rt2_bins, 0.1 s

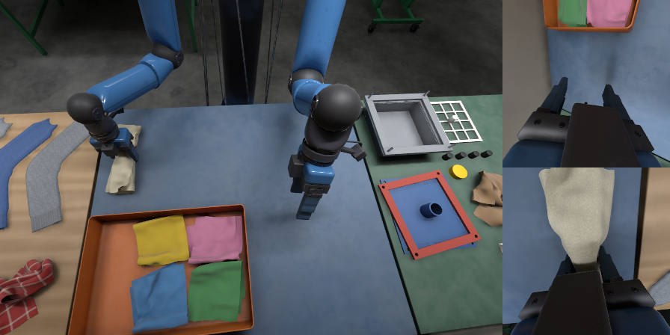R 424 -359 15, 11 1 -99, 11 -99 0, 44. L 610 148 214, 47 -7 -88, -88 1 -47, 68. Base. Camera 738 10 704, -39 5 -92, 0 100 6

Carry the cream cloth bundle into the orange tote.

0 128 128 128 128 128 128 121 128 128 128 128 128 128 69 128 128 128
